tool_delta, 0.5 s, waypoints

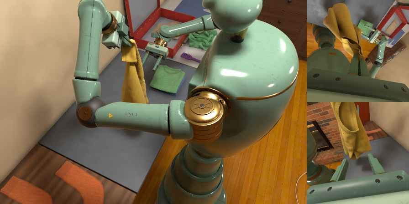R -14 804 884, -42 36 -83, -89 0 45, 56. L -87 530 709, 40 82 40, 11 -48 87, 3. Base. Camera 1862, 1 78 63, 100 -1 0

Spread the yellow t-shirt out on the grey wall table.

R484497513499499500500 L502500501510504536503 B500500500
